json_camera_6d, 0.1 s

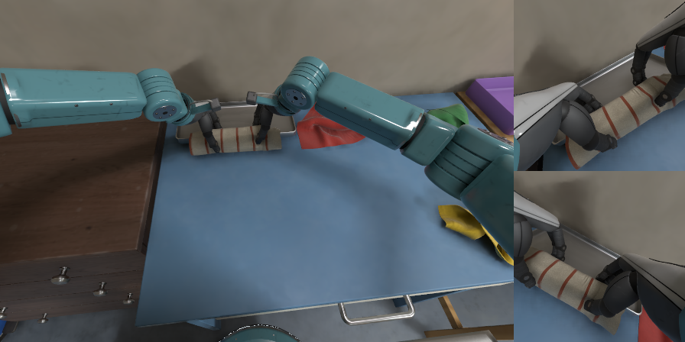R 4 -99 622, -30 68 67, -9 -72 69, 27, tips 16 21 125, 21 62 125, 5 64 126. L -102 -86 622, 32 64 70, 8 72 -69, 40, tips 14 -9 125, 22 -64 126, 4 -64 126. Base. Head -6 54. Camera 1260, 0 -58 -81
{"right": {"position": [0.004, -0.099, 0.622], "rotation": [-0.951, -0.147, -0.272, -0.086, -0.718, 0.690], "gripper": 0.027, "thumb": [0.016, 0.021, 0.125], "index": [0.021, 0.062, 0.125], "middle": [0.005, 0.064, 0.126]}, "left": {"position": [-0.102, -0.086, 0.622], "rotation": [0.945, -0.273, -0.181, 0.077, 0.722, -0.687], "gripper": 0.040, "thumb": [0.014, -0.009, 0.125], "index": [0.022, -0.064, 0.126], "middle": [0.004, -0.064, 0.126]}, "base": [0.000, 0.000, 0.000], "head": [-0.100, 0.948]}

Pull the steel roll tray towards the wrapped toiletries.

{"right": {"position": [0.005, -0.085, 0.620], "rotation": [-0.952, -0.145, -0.270, -0.088, -0.716, 0.693], "gripper": 0.012, "thumb": [0.016, 0.032, 0.123], "index": [0.020, 0.055, 0.124], "middle": [0.005, 0.060, 0.124]}, "left": {"position": [-0.100, -0.075, 0.618], "rotation": [0.945, -0.274, -0.179, 0.076, 0.716, -0.694], "gripper": 0.025, "thumb": [0.016, -0.028, 0.123], "index": [0.021, -0.055, 0.124], "middle": [0.005, -0.060, 0.125]}, "base": [0.000, 0.000, 0.000], "head": [-0.100, 0.948]}
